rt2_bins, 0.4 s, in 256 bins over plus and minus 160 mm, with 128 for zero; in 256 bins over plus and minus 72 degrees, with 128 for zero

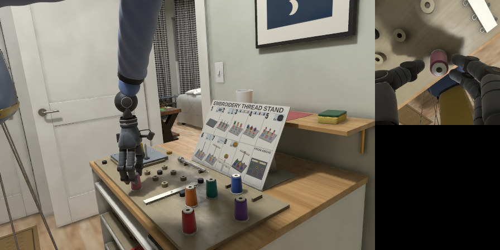R 520 -217 66, -1 0 -100, -60 -80 1, 46, tips 0 -35 176, 15 34 178, -15 33 178. Camera 344 -1099 422, 40 89 -21, 90 -42 -8

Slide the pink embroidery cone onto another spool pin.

0 128 128 128 128 128 128 217 128 137 128 128 120 128 128 119 128
